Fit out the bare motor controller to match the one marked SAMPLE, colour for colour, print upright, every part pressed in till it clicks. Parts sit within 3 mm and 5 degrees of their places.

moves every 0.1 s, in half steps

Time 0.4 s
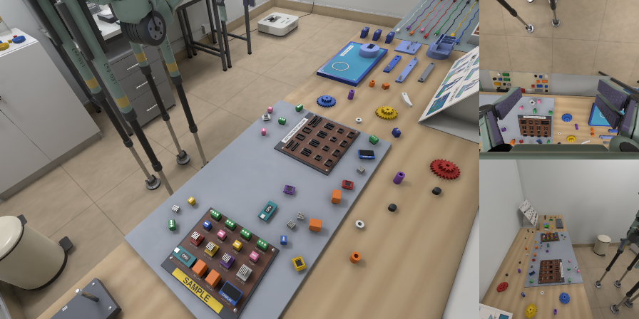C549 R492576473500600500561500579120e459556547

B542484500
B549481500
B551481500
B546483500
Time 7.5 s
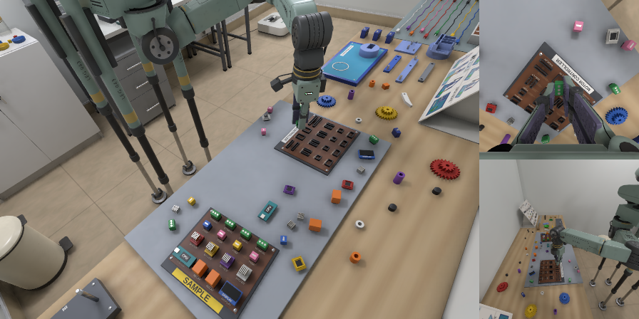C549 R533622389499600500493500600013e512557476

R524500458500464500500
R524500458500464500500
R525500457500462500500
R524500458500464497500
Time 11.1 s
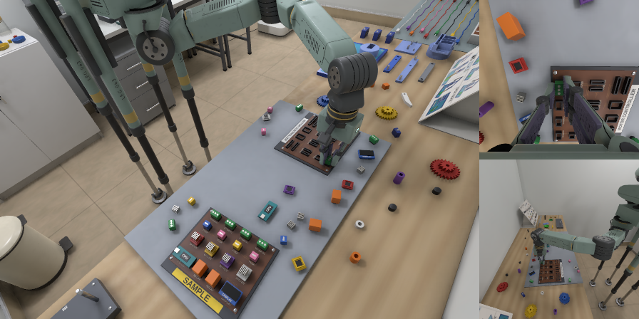C549 R549632363500600500424500564013e518561447

hold
R500502500500500500510
R500502500500500500506
hold
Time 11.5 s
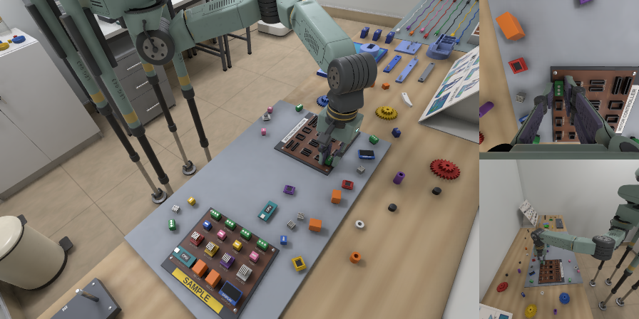C549 R549632363500600500424500564019e518561448

hold
R500494500
R500484500
R496472498500498500507
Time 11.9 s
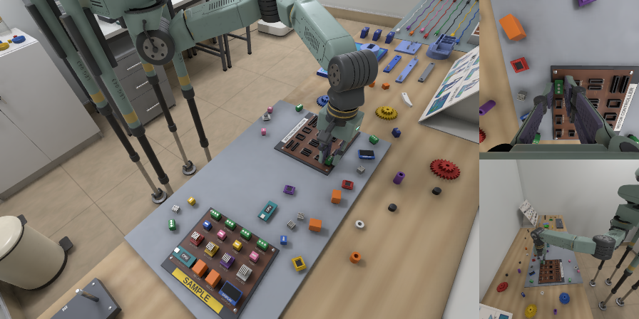C549 R549630363500600500423500564019e518561448

R486462494500496500500
R465462486500492500500
R440472474500484500500
R422484467501478501500
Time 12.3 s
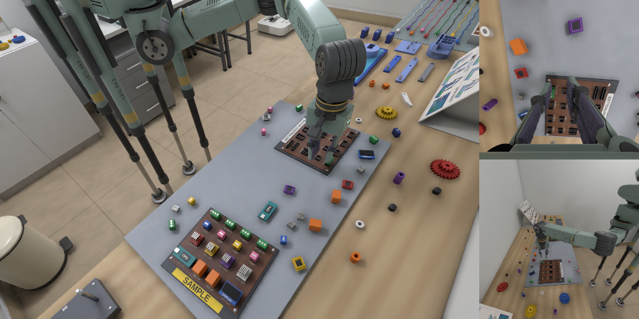C549 R541623360500600500419501559026e517556447

R409494462501476501500e492472477
R402500461500474500500
R402500461500474500500
R405500461500474500500
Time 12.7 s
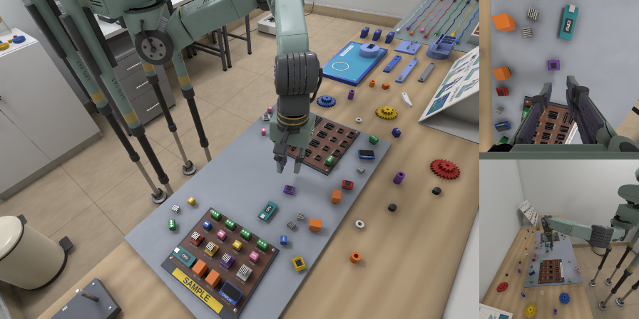C549 R518622350501600500408501540026e515550441

R403500459499474501500e501512460
R401500459500474503500e501518455
R402500461500474503500e493502446
R403500459500474500500e486488444
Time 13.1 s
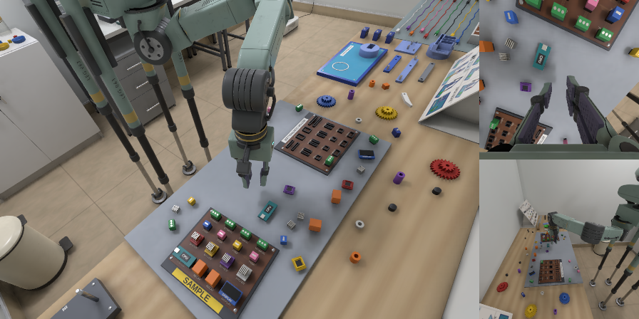C549 R499622342500600500403500523026e515551430

R403500459500472500500e485492440
R402500461500472500500e489516436
R402500461499474501500e486520433
R405500461499474501500
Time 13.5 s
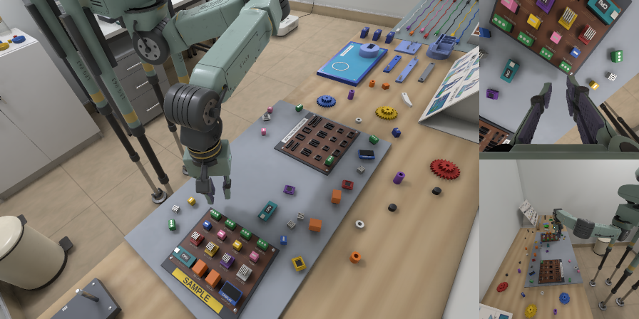C549 R477622333500600500400500503026e511552416

R403500459500474500500
R405500461500474500500
R406500462499476501500
R419502467499478501500
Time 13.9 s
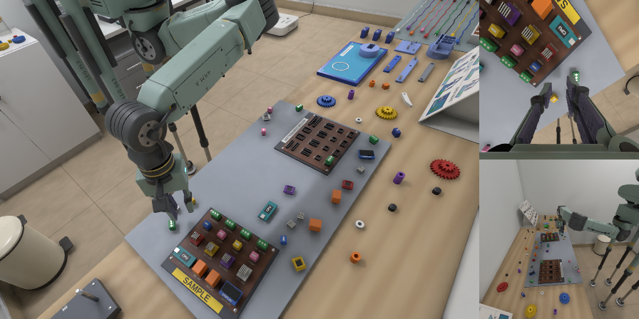C549 R456622325500600500401500483026e503550401

R440504474500484500500
R465506486500490500500
R485508495
R496508498
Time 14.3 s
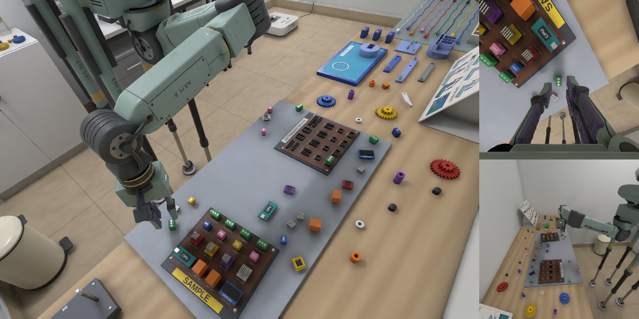C549 R447624321501600500403501474026e498550393

hold
hold
hold
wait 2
R501508501
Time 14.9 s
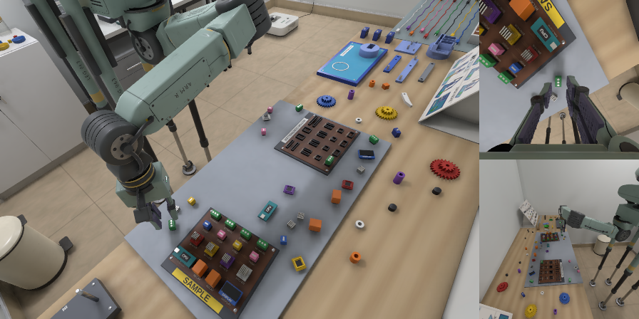C549 R447624321500600500403500475026e498550393

R503518503
R504524502
R501526501
R500526500
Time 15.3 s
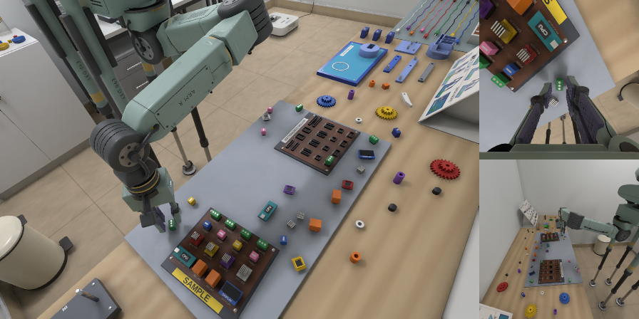C549 R447629321500600500403500475026e499552393

R500522500
R500514500
R499506499
R499502499
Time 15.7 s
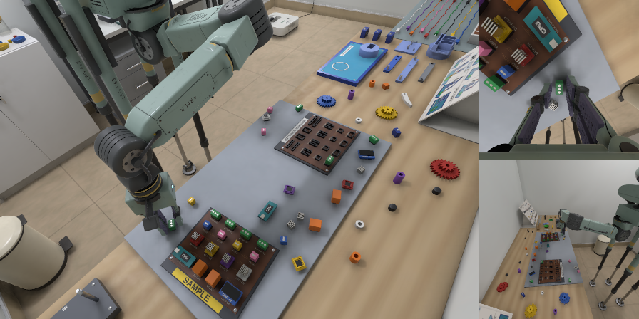C549 R447632321500600500403500475026e499554393

hold
R500500500500500500480
hold
hold
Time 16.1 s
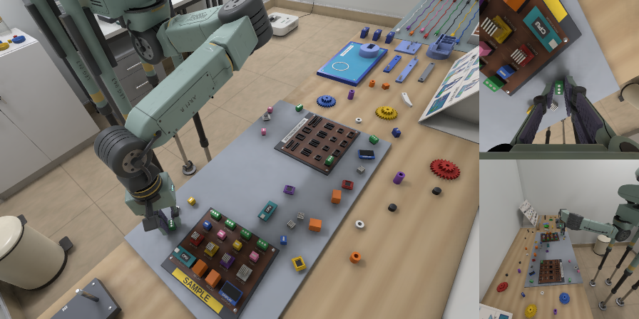C549 R447632321500600500403500475016e499554392

hold
hold
hold
hold
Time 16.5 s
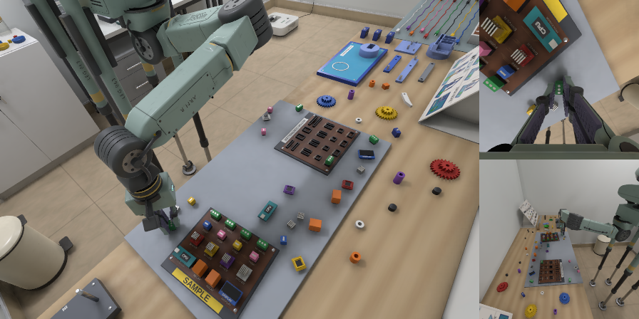C549 R447632321500600500403500475013e499554392

hold
hold
hold
R500488500
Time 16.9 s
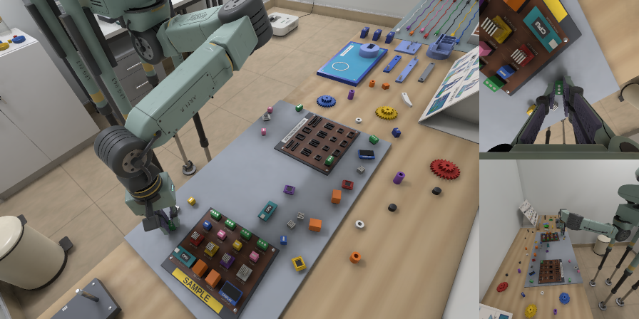C549 R447632321500600500403500475013e499554392

R500476500
R501462501
R503454503
R515456507501504501500
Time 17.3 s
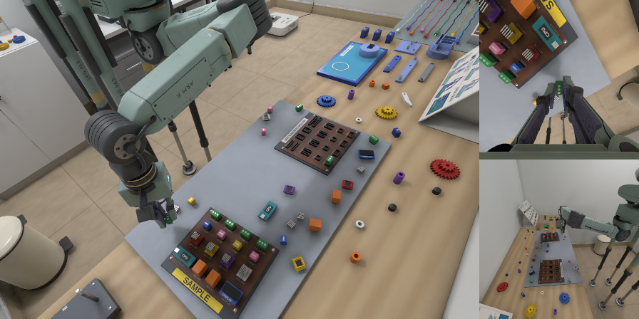C549 R448625321500600500403500475013e499550394

R531466515501508501500
R557482528500514500500
R580494540500518500500
R594498546500522500500
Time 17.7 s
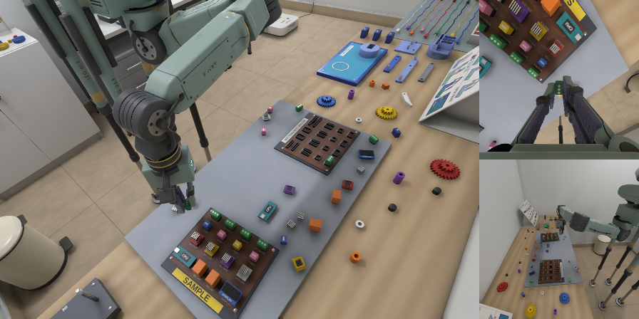C549 R462620329500600500401500486013e505549405

R598500548500524500500
R596502549500522500500
R595502548501522499500
R598500548501524499500
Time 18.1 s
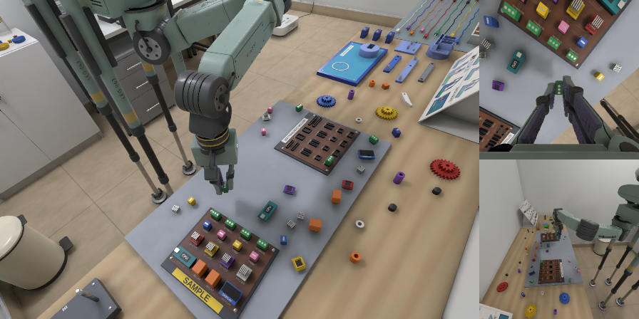C549 R483620340500600500400500505013e513551422

R598500548500524500500
R596500549500522500500
R598500551501522499500
R598500548501522499500
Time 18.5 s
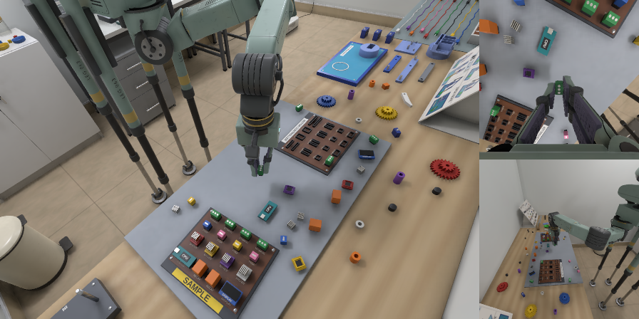C549 R502620349500600500402500520013e516554438

R596500546500524500500
R598500548500524500500
R595500548501522499500
R595502548501522499500
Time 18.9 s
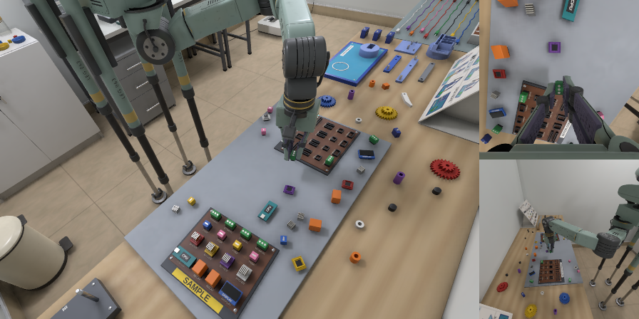C549 R527620361499600500408499539013e517557450

R596502549501524499500
R595500548499524499500
R598500548499522499500
R596500546501522499500
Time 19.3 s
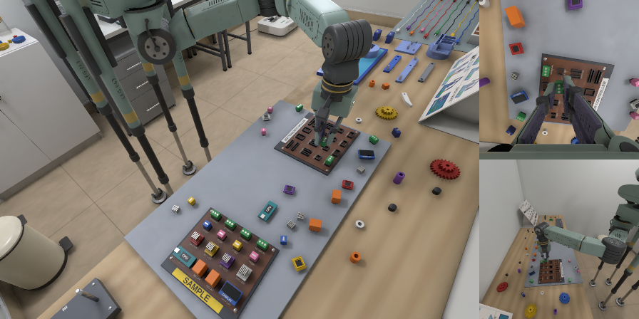C549 R545620371499600500415500553013e518560457

R591504546501522499500
R574510537500518497500
R552516525499512499500
R525518512500506500500
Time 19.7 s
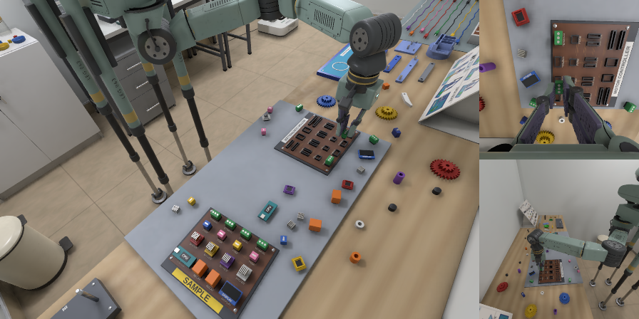C549 R561622379499600500423500563013e518563458

R508516503501502499500
R503508500
hold
hold
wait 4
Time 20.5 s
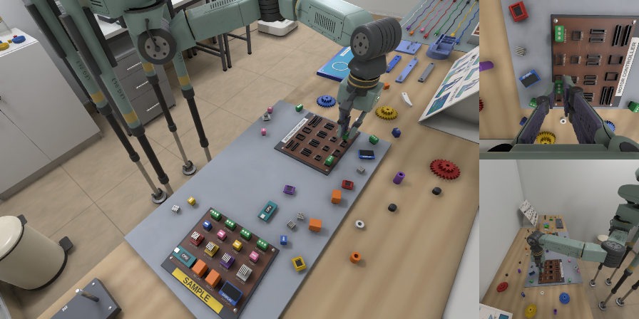C549 R563624380500600500423500564013e518564458

R500508500500502500500
R500518500
R500520500
R500516500
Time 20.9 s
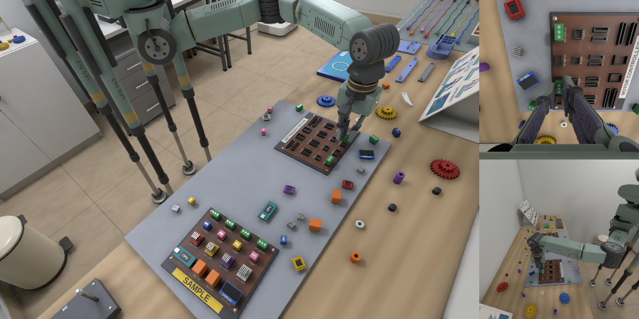C549 R563627380500600500424500565013e518566458

R500514500
R500514500
R500518500
R501524501500500500500
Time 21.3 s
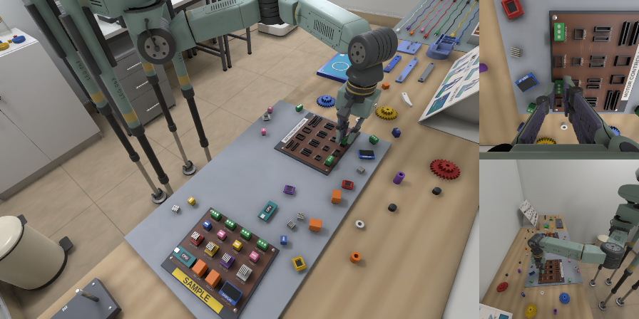C549 R563629379500600500424500565013e519567458

R501526501
R501528501
hold
R501524501
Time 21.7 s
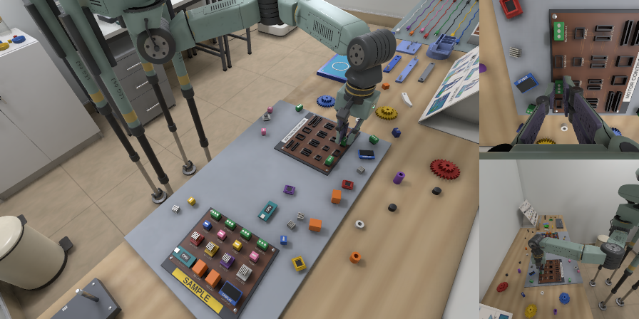C549 R563630379500600500424501565013e519567458

R501516501
R501506501
hold
R501504501
hold
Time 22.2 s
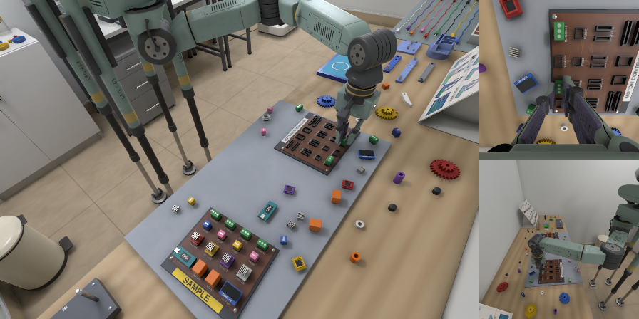C549 R563629379500600500424500565013e519567458

hold
R500500500
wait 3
R500502500500500500510
R500502500500500500506
hold
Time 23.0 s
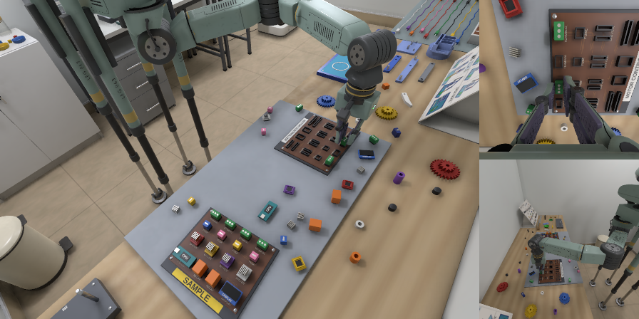C549 R563630379500600500424500565018e519567458

hold
R500496500
R500490503
R497482508500500500507
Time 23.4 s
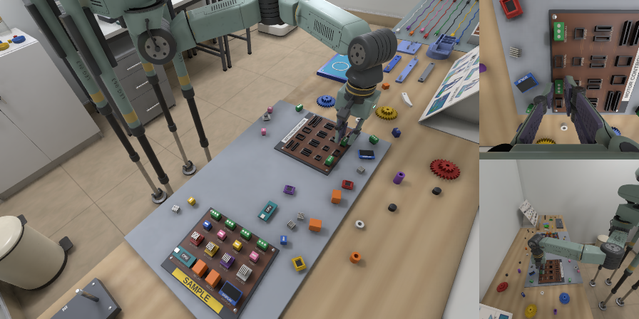C549 R563629380500600500424500565019e518567458

R490472521500502500500
R481470538500504500500
R467478559500508500500
R459486575500510500500
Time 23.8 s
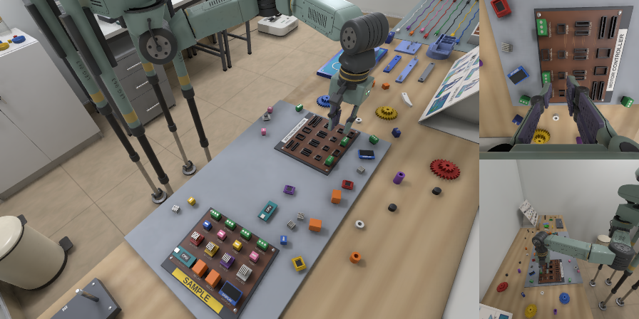C549 R558623388501600500426501567026e516563468

R454494585500510503500
R451498585500510503500
R453500587501510501500
R453502587501510501500
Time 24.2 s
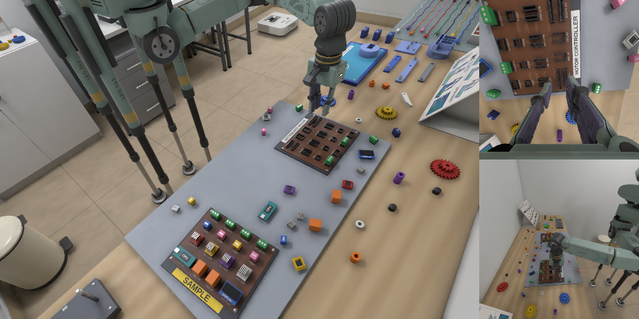C549 R548622407501600500432501573026e508561488

R454502582500508503500
R459506573500508503500
R470512553501506501500
R482518534501504501500
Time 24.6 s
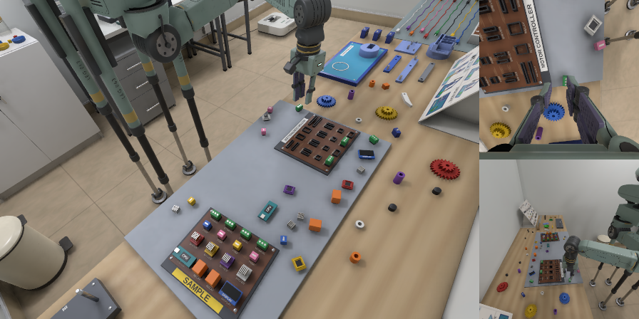C549 R539623421500600500436501576026e498562502

R491518517
R497512506
hold
hold
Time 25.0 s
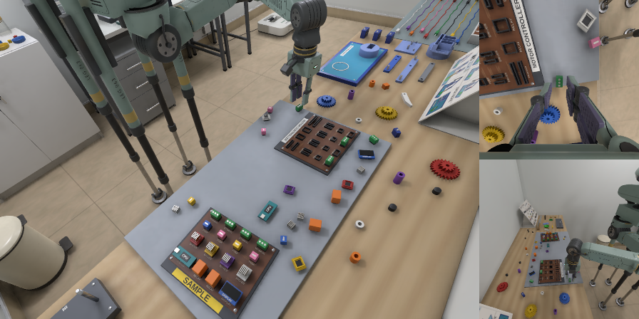C549 R538626424500600500437500577026e496563504

hold
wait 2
R499514499
R497526500
R497528500
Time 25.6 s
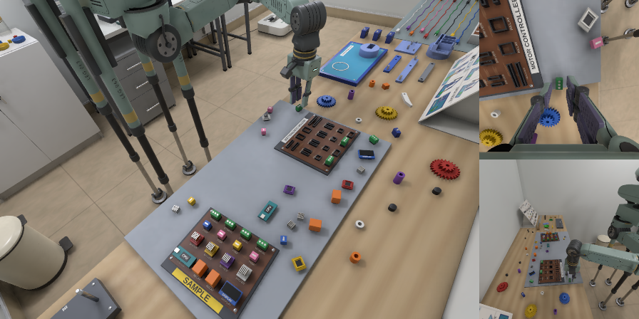C549 R537628424500600500437500577026e497565504

R500524500
R500516500
R500508500
hold
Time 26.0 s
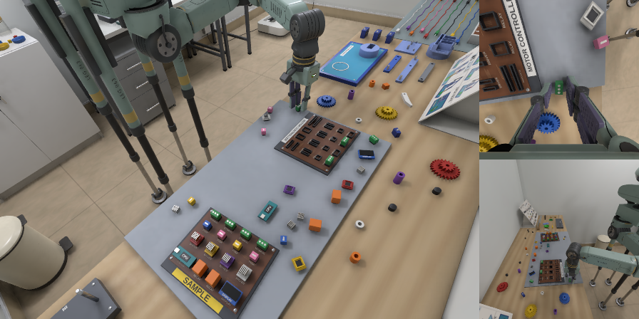C549 R537632424500600500437500577026e497566504

hold
R500500500500500500480
hold
hold
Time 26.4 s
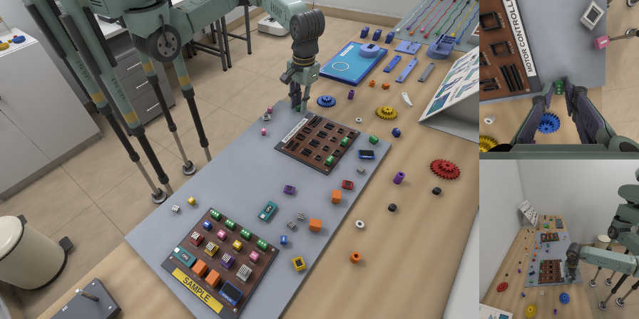C549 R537633424500600500437500577019e497567504

hold
hold
hold
hold
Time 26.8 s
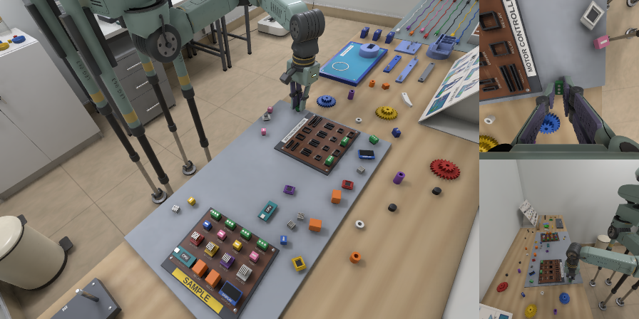C549 R537633424500600500437500577013e497567504

hold
hold
hold
R500488500
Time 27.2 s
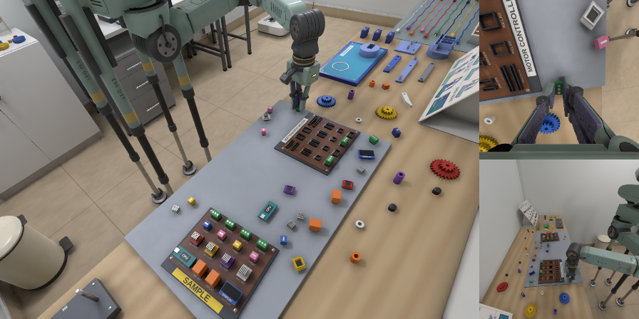C549 R537633424500600500437500577013e497567504

R500476500
R501464499
R506456492500498500500
R520456475500496500500
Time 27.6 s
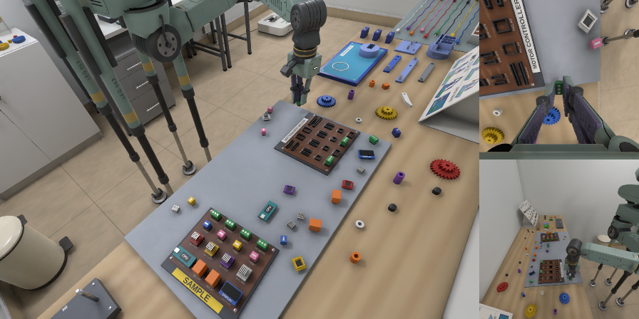C549 R538625423500600500436500577013e497563503

R538464458500494500500
R554482441500492500500
R565494427500490500500
R571500421500488497500
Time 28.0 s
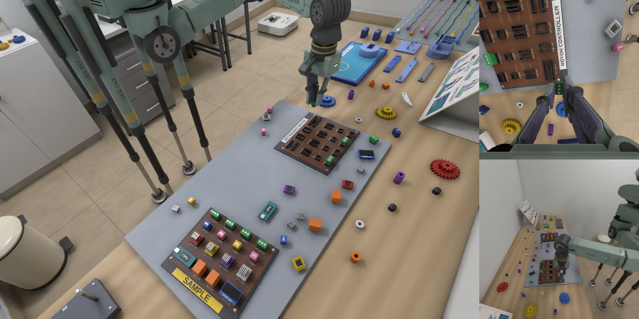C549 R547620413499600500432499574013e506561490

R573500420500488497500
R573500420500488497500
R567504425499490499500
R554512438499492499500
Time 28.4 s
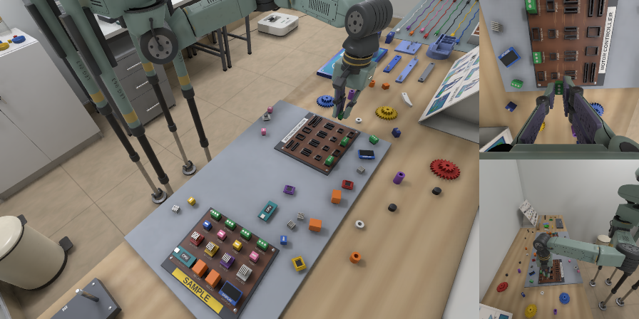C549 R563620396499600500426499567013e515562469

R538518458500494497500
R520518478
R507516493
hold
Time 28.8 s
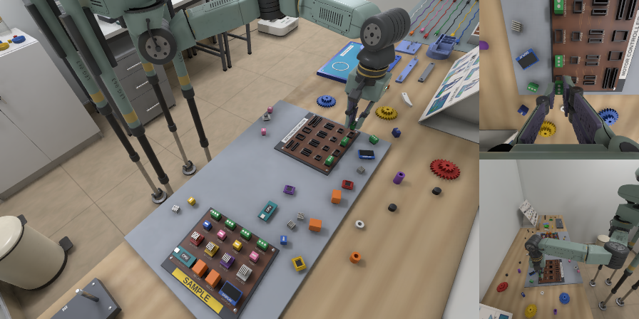C549 R570624388500600500424499565013e518564461

hold
hold
hold
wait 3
R500510500500498500500
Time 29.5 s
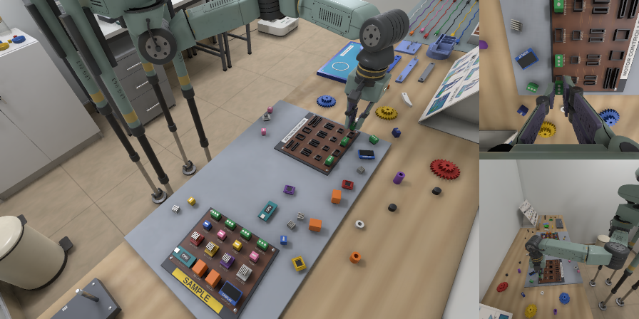C549 R570624388500600500424500565013e518564461

R500520500
R500520500
R500516500
R500514500
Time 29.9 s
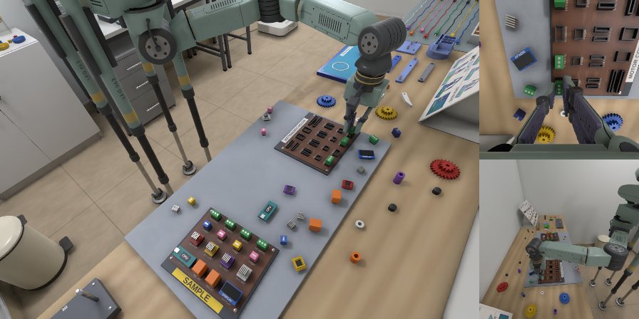C549 R570628388500600500423500564013e518566461

R500514500
R500516500
R501520501
R501524501
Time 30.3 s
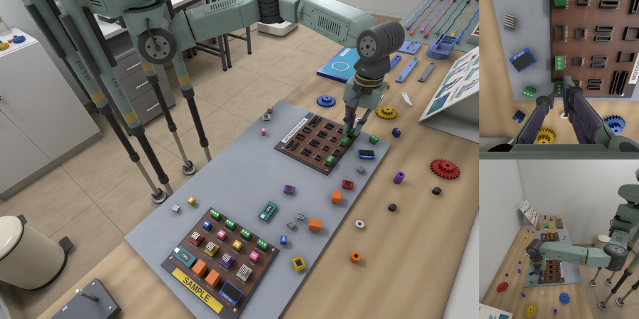C549 R570630388500600500423500564013e518567462

R501526501
R501522501500500500500
R501520501
R501512501
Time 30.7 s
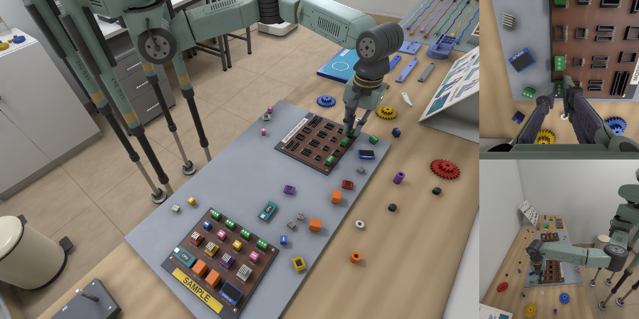C549 R570630388500600499423501564013e518568462

R501502501
hold
hold
R501500501500500500510
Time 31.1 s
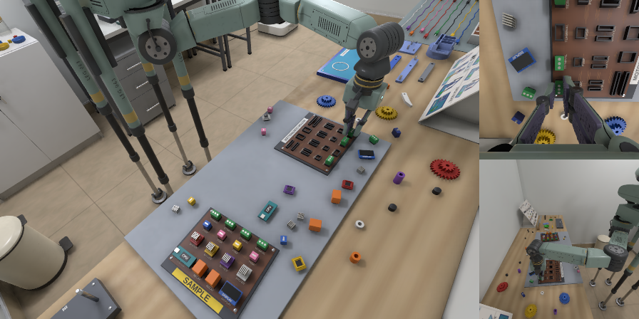C549 R570630388500600500423500564013e518568462

R501500501500500500506
hold
hold
hold
